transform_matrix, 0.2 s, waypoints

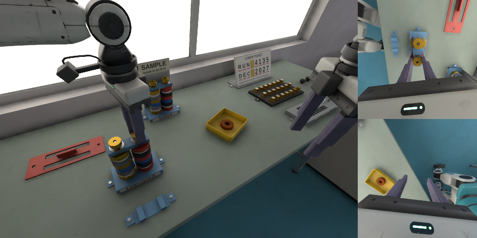R 377 -320 1053, 0 0 -100, -98 21 0, 69. L 451 85 1022, 0 0 -100, 82 58 0, 31. Base. Head -4 41. Camera 154 -6 1328, 75 -6 -66, -8 -100 0
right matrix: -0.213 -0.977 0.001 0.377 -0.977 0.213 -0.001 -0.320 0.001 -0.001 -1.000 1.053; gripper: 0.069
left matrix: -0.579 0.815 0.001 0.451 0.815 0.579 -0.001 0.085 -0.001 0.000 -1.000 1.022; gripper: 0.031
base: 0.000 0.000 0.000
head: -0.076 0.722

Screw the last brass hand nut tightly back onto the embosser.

right matrix: -0.213 -0.977 0.000 0.377 -0.977 0.213 -0.001 -0.320 0.001 0.000 -1.000 1.052
left matrix: -0.137 0.991 0.000 0.452 0.991 0.137 -0.001 0.083 -0.001 0.000 -1.000 1.022; gripper: 0.020
